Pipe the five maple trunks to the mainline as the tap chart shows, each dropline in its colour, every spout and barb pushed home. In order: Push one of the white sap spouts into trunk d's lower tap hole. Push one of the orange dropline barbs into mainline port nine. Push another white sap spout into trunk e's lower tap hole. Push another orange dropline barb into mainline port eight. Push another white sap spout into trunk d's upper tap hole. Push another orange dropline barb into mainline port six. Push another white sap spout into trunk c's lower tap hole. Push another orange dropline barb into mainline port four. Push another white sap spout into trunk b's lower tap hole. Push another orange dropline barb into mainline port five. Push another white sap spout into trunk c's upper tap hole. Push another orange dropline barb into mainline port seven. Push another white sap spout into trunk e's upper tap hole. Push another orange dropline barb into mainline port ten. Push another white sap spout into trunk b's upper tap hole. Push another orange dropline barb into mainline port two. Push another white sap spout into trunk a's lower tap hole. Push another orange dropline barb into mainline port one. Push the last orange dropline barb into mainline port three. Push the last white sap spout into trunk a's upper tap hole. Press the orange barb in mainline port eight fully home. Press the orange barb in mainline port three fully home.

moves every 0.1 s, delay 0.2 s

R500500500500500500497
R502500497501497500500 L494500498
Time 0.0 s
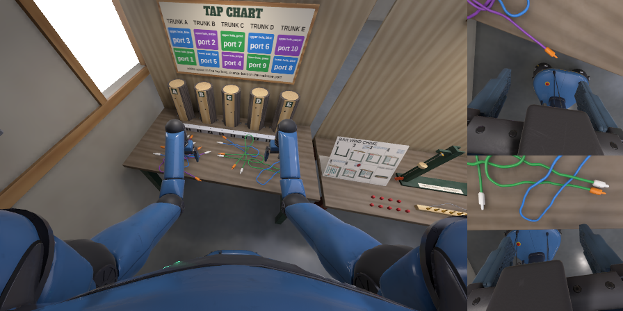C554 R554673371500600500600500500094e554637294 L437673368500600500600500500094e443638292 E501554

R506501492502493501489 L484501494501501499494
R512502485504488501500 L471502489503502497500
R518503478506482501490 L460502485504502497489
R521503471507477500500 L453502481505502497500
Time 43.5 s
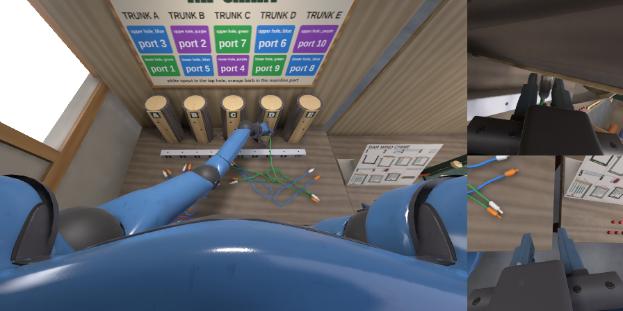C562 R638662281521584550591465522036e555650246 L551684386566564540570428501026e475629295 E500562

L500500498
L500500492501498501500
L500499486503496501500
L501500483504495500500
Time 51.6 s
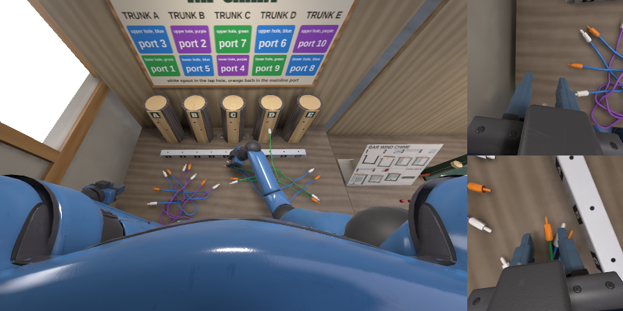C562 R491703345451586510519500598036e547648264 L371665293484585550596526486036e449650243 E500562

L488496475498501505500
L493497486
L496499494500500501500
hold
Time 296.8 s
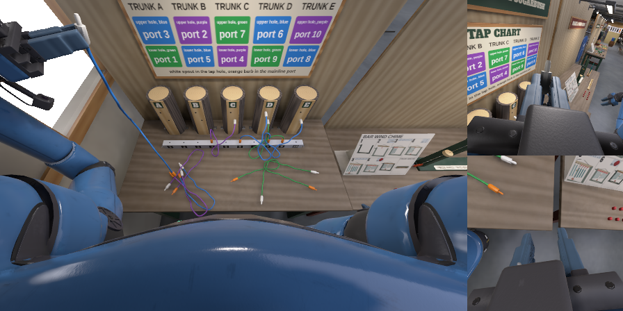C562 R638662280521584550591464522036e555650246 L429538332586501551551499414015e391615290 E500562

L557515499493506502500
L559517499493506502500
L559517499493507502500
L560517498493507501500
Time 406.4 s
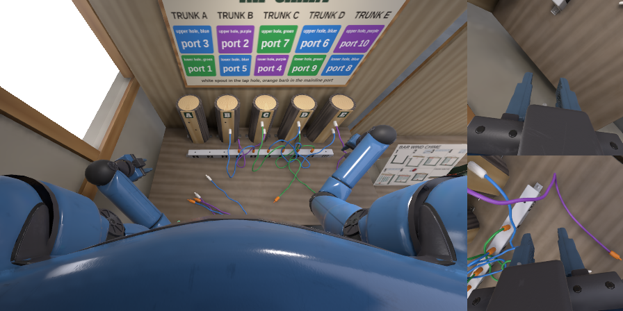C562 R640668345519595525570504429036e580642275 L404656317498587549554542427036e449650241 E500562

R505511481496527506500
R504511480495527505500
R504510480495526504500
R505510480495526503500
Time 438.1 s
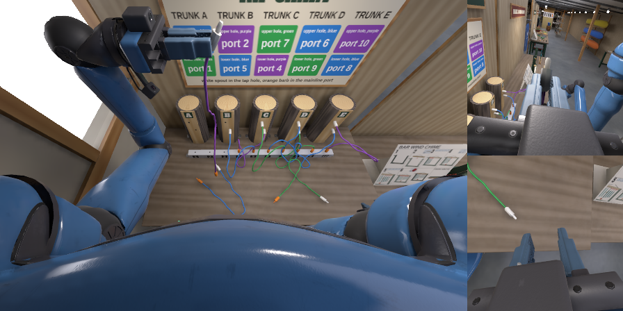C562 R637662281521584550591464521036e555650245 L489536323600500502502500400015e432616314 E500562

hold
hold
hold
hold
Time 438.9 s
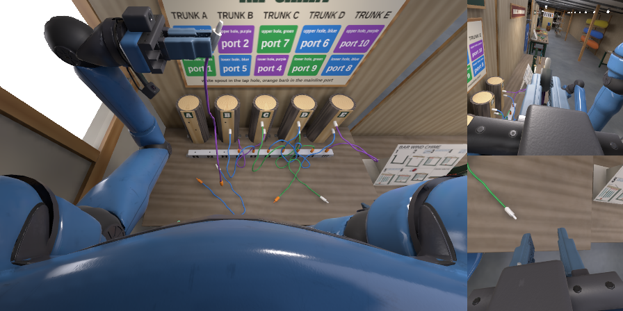C562 R637662281521584550591464521036e555650245 L489536323600500502502500400015e432616314 E500562

B474499500
B463499500
R500498491 B462499501
B470500501
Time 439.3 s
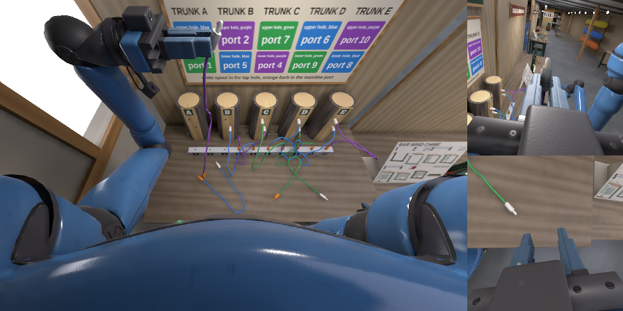C563 R638662280521584549591464521036e555650244 L489537323600500502502500400015e432615312 E500562

hold
hold
hold
hold
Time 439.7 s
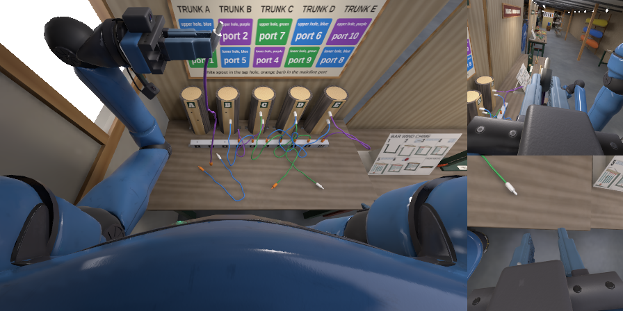C561 R637661284521583552591464520036e554651251 L489535324600500503503502400015e432616319 E500562

hold
hold
hold
hold
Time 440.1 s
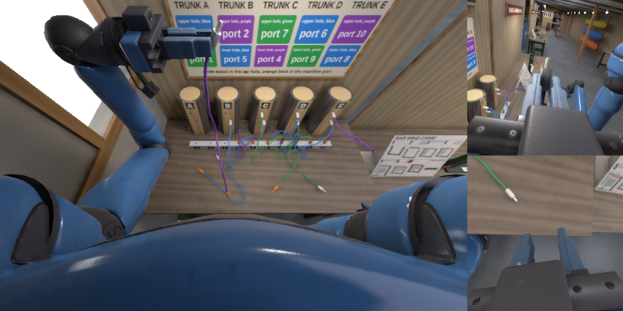C563 R637662280521584550591464521036e555650242 L489536323600500502502500400015e432615311 E500562

hold
hold
B500500500
hold
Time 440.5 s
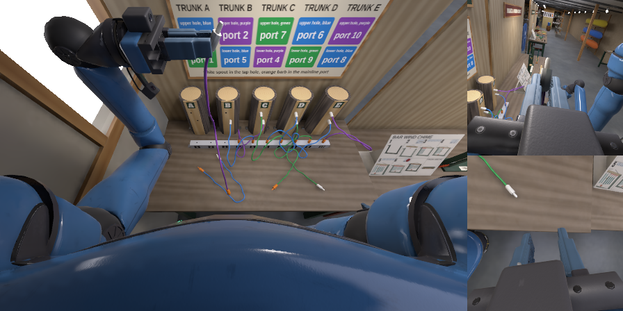C562 R637662282521584551591464521036e555651247 L489536323600500503503501400015e432616316 E500562

hold
L510502494500499500500
L522508499498499500500
L536515505496499499500
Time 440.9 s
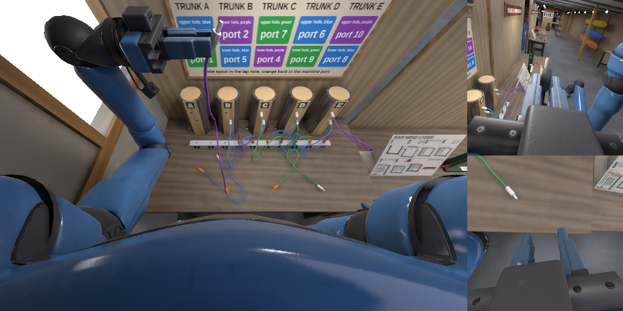C562 R637662281521584550591464521036e555650245 L490536323600500503503500400015e432616314 E500562

L547520508495499499500
L554522508495499499500
L557523506494498499500
L558524504494498499500
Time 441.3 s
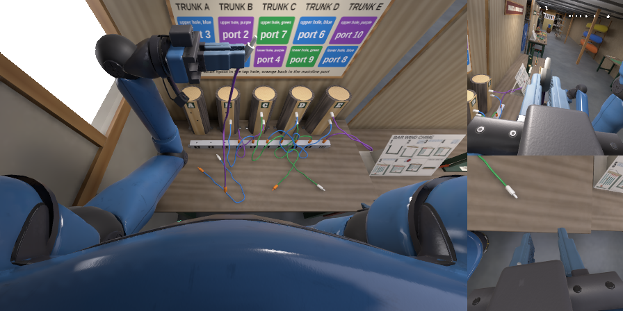C562 R637662281521584550591464521036e555650245 L507543325600498504504494400015e446622310 E500562

L557524503494498499500
L556523504494498498500
L556524506494498498500
L556527509494498499500
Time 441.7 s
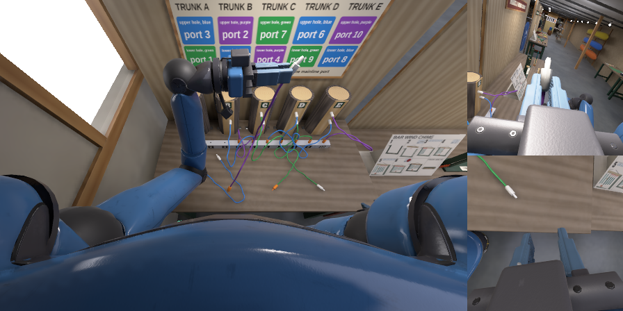C562 R637662281521584550591464521036e555650246 L532554329600497506506485401015e463629300 E500562

L551529512493497500500
L527534519490495505500
L499537527489492509500
L475535530489490511500
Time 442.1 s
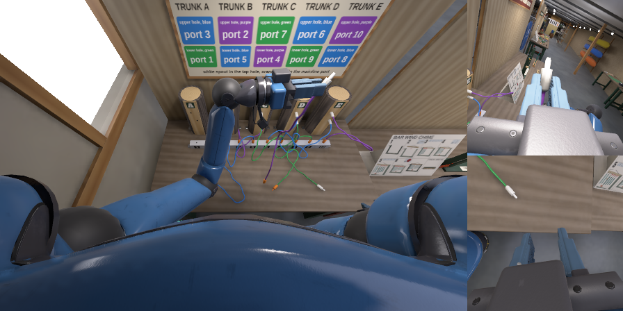C562 R637662281521584550591464521036e554650245 L555566333599497510509475404015e473633289 E500562

L462531529490490511500
L458528529491490510500
L458528529491489510500
L459528528492488509500
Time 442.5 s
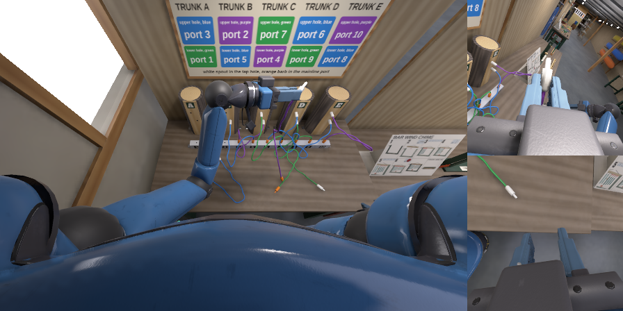C562 R637662281521584550591464521036e555650245 L544581346596515523527463411015e468636288 E500562

L460527527492488508500
L460528527491487507500
L460529527490486506500
L459531527488485505500
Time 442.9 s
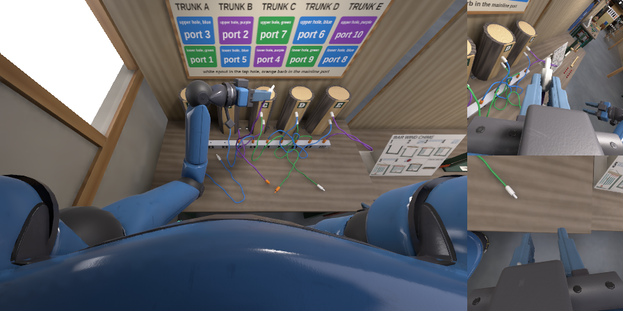C562 R637662281521584550591464521036e554650245 L525593358588531536547456423015e460637288 E500562

L459532527486485503500
L461534525484484501500
L464535523483483500500
L467534522482483499500
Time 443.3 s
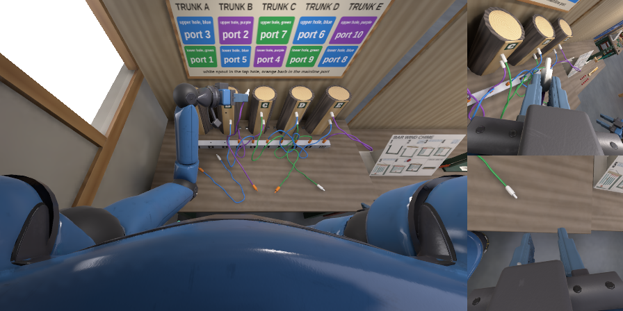C562 R637662281521584550591464521036e555650245 L507607369577543548564446446015e454639287 E500562

L469534520481483497500
L472536520482484497500
L475538520485485497500
L482535519489489498500
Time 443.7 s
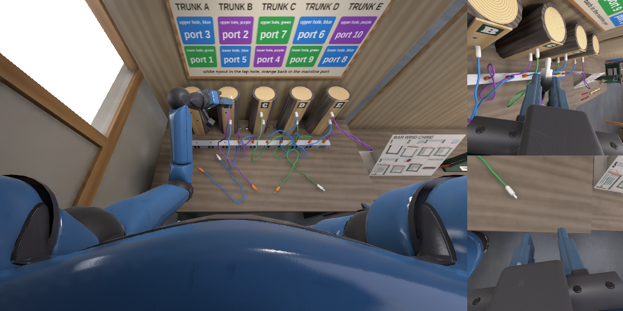C562 R637662281521584550591464521036e555650245 L492623379566555552572433481015e450640286 E500562

L489532518493493499500
L496530517
L499529516
L500523513500499500500
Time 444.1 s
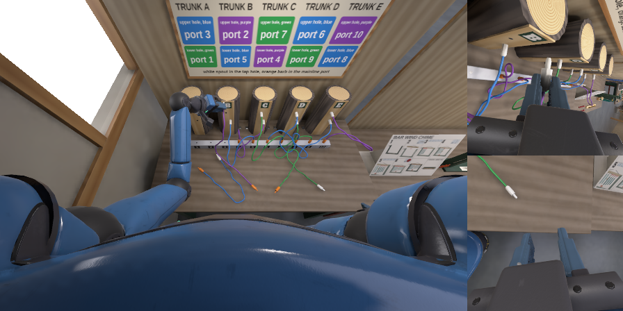C562 R637662281521584550591464521036e555650245 L485639387560561552571429501015e448640286 E500562

L500516510
L500509505
hold
hold
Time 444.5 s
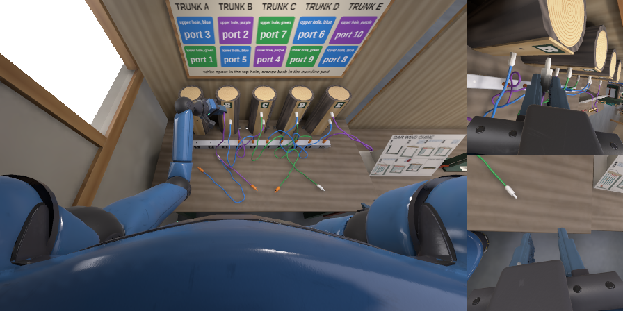C562 R637662281521584550591464521036e555650245 L485648393560561552571429502015e448640286 E500562

hold
hold
hold
L501510500
L502521499500501500500
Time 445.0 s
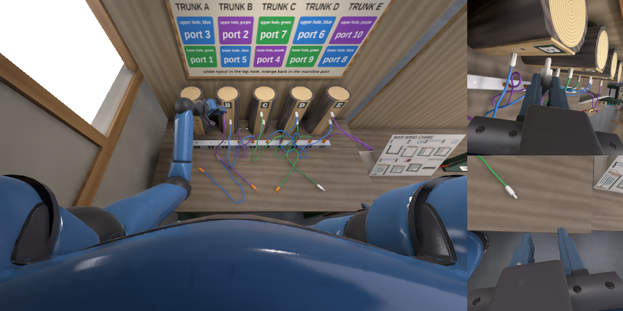C562 R637662281521584550591464521036e555650245 L485648393559561553571429502015e448640287 E500562

L502530498
L502534499
L502529502499500500500
L502520505
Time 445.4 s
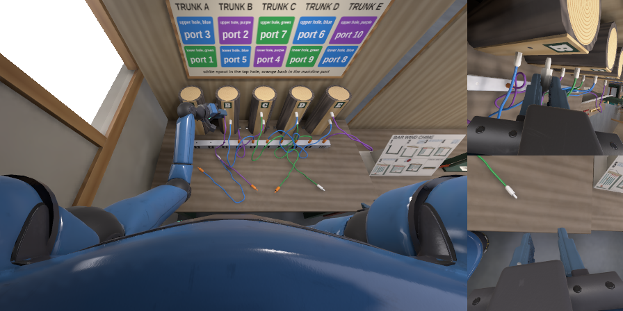C562 R637662281521584550591464521036e555650245 L486656392560561552571429501015e448641284 E500562

L501510509
L500503511
L499499511
L499499509
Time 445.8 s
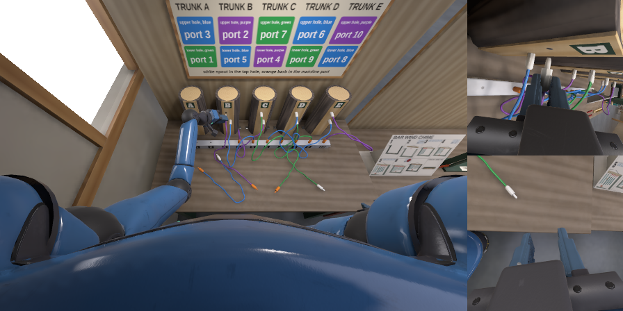C562 R637662281521584550591464521036e555650245 L487666395560561551571429501015e448640285 E500562

L500499505
L500499502
hold
hold
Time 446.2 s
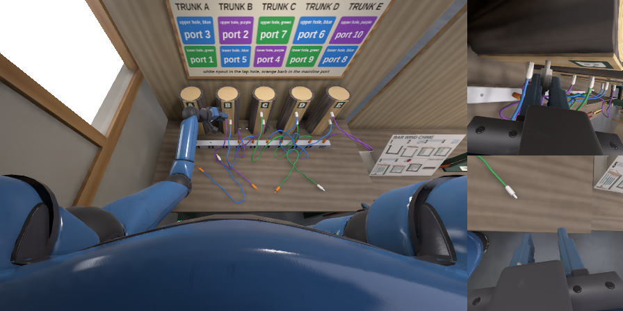C562 R637662281521584550591464521036e555650245 L486666398560562551571429502015e448638289 E500562

L500499504
L500499507
L500499509
L501500510501500499500
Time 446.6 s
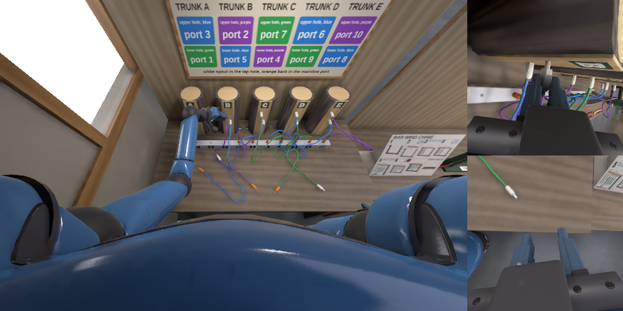C562 R637662281521584550591464521036e555650246 L486666399560562551571430502015e448638290 E500562

L501500510
L501500511
L501500512
hold
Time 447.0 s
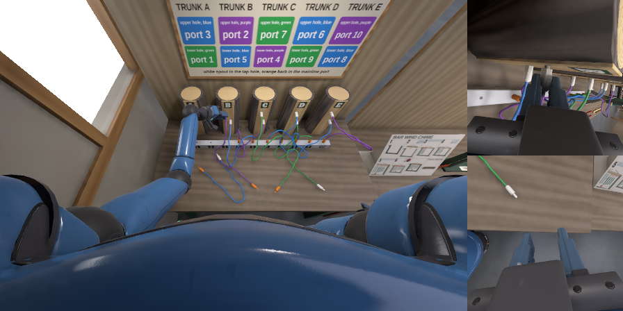C562 R637662282521584550591464521036e555651247 L487666402561561550570429501015e448636293 E500562

hold
hold
L500499505
L500498502
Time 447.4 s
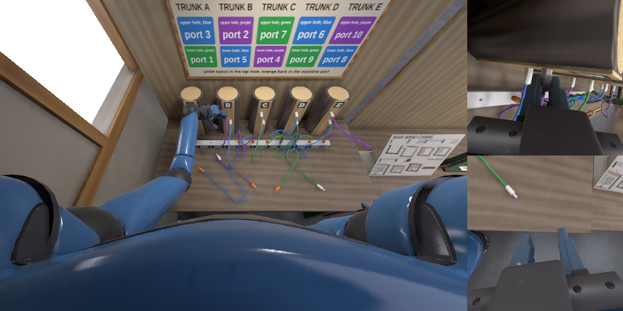C562 R637662282521584550591464521036e555651246 L487666402561562550570429501015e448636294 E500562

L500498499
L500498497
L500498497
hold
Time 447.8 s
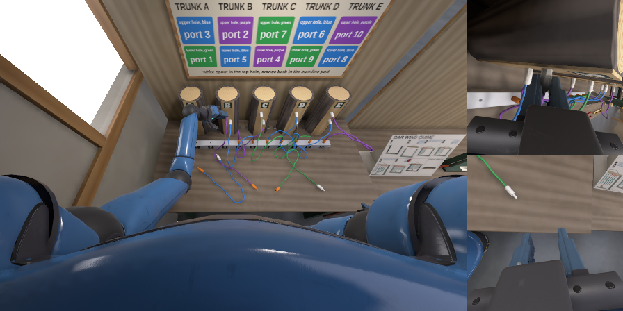C562 R637662281521584550591464521036e555650245 L486666401561561551571429501015e448637291 E500562

hold
hold
hold
L500499499500500500500
hold
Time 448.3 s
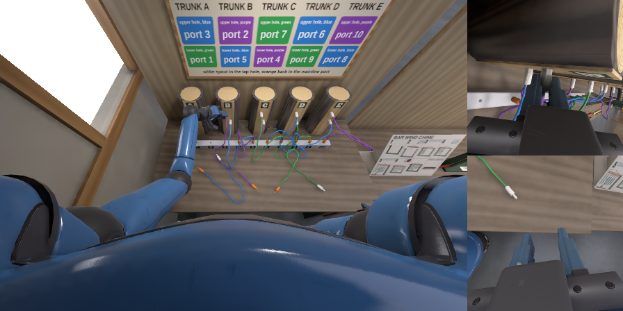C562 R637662281521584550591464521036e555650245 L487666401560561551571429501015e448637291 E500562

hold
hold
L500499498500500500515
hold
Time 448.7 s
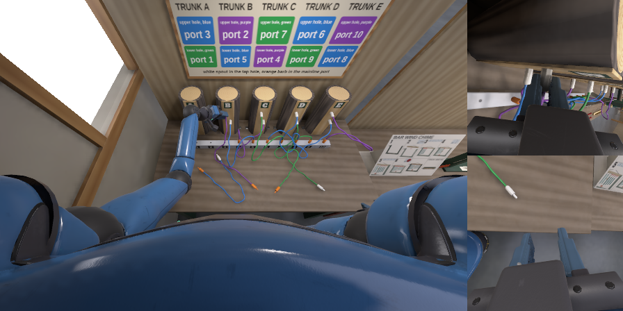C562 R637662281521584550591464521036e555650245 L487666401560561551571429502015e448637291 E500562

hold
hold
hold
hold
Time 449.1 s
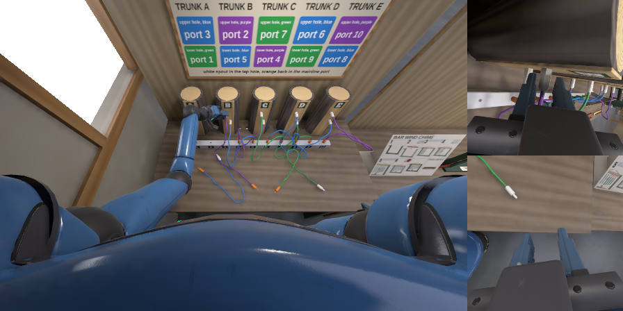C562 R637662281521584550591464521036e555650245 L487666401560561551571429501030e448637291 E500562

L497498498500500500504
L491492492500501500500
L486486485
L484484477
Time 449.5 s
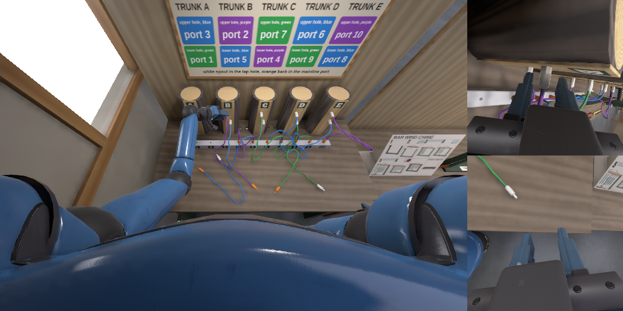C562 R637662281521584550591464521036e555650245 L486665400560561551571429501034e448637291 E500562

L487486467
L493491456501502501500
L500498451502505504503
L509506456504512509500
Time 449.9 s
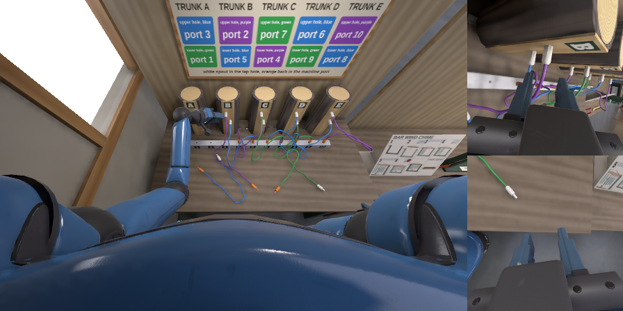C562 R637662281521584550591464521036e555650245 L480659388560561551571429501034e446642282 E500562

L516511464505518512500
L518513473506520513500
L519514479506521513500
L518514482506522513500
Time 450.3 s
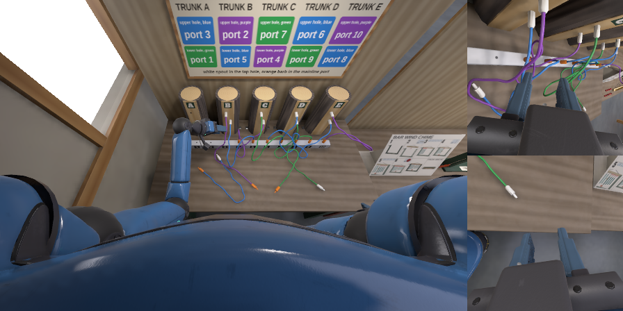C562 R637662281521584550591464521036e555650246 L485662370561567543578441481037e447647269 E500562

L517513481506523512500
L518513480506523511500
L518512479506523510500
L517512480506523509500
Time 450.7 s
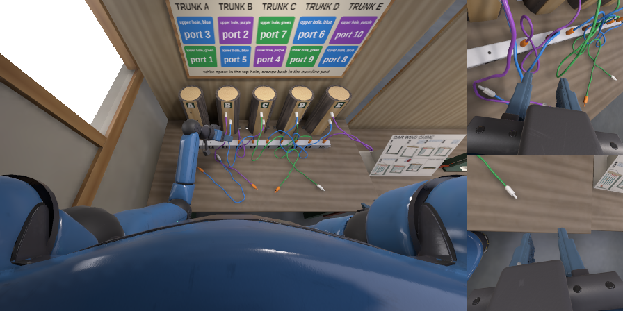C562 R637662281521584550591464521036e555650245 L493668362559575530576459450037e449647268 E500562

L516512480506523508500
L516512479505524507500
L515512479505524507500
L515512479505524506500
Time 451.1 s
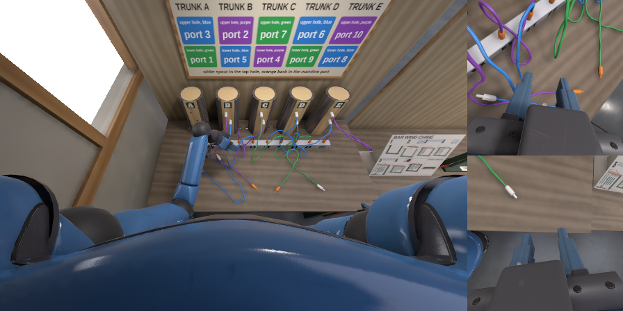C562 R637662281521584550591464521036e555650245 L500674353557581516558475422037e451647268 E500562

L515511478505525505500
L515511479505525504500
L514511479504525503500
L514510478504525503500
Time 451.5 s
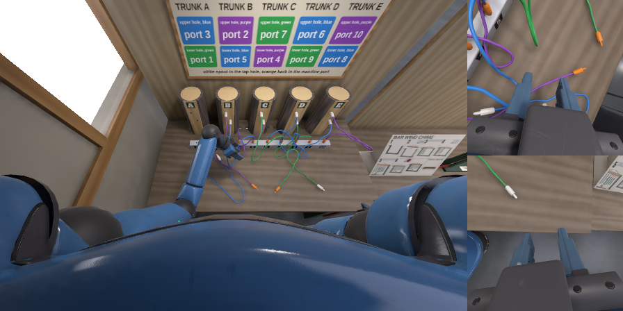C562 R637662281521584550591464521036e555650245 L507679343552585502526486405037e454647268 E500562

L514510478504525502500
L513511478503525501500
L512510478503526500500
L512509478503526499500
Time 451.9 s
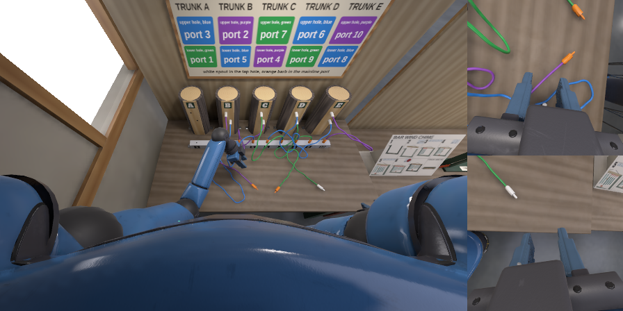C562 R637662281521584550591464521036e555650245 L514684334547587488489492401037e456647268 E500562

L513510478502525499500
L513513478502525498500
L512519478501523497500
L512527481501518497500
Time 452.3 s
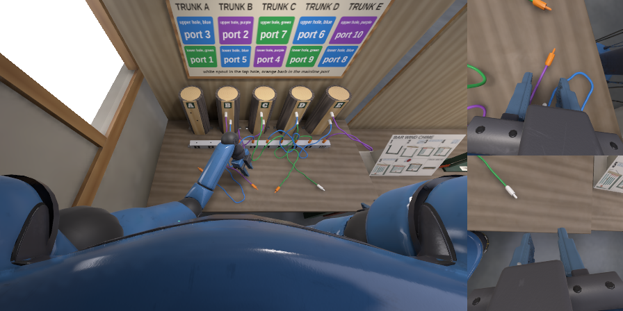C562 R637662281521584550591464521036e555650245 L520689324540588474451497413037e459646269 E500562

L510529485500512498500
L506523490500506499500
L504515495500503499500
hold
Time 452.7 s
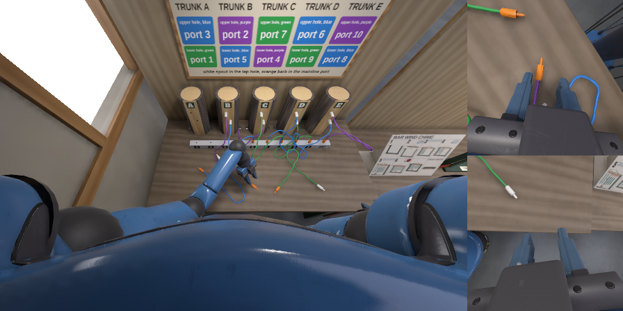C562 R637662281521584550591464521036e555650245 L525700317536587465431499427037e462645269 E500562

L500501500
hold
hold
hold
hold
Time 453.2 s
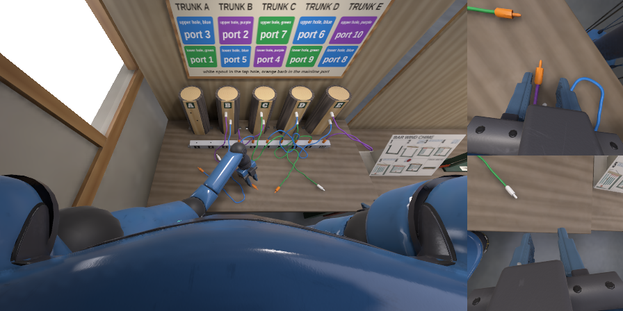C562 R637662281521584550591464521036e555650245 L525703316536586465430500428037e462645269 E500562

R500499499
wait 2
L503507499501499501500
L506516499501498501500
L507521499501497501500
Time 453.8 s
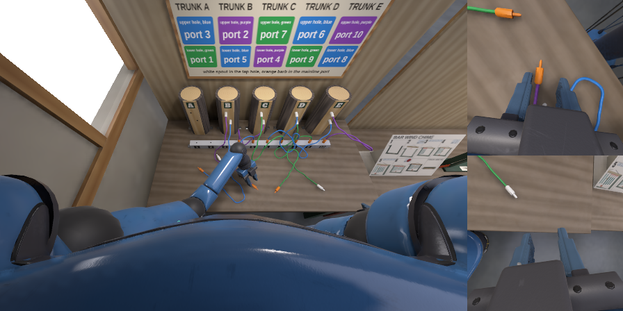C562 R637662281521584550591464521036e555650245 L525703316536586465430500428037e462645269 E500562

L507522499
L504520500501498500500
L501517500
L500514499
